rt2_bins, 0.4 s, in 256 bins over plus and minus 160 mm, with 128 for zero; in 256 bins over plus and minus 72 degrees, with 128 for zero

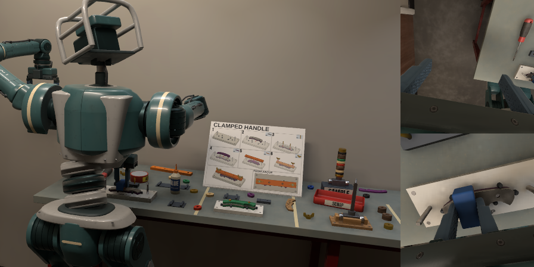R 256 21 851, 1 0 -100, 3 -100 0, 30. L 368 430 1156, 0 0 -100, 0 -100 0, 110. Base. Camera -1151 -572 1388, 96 20 -21, 21 -98 5

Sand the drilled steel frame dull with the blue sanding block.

0 128 131 128 125 128 128 206 128 128 128 128 128 128 0 128 128 128
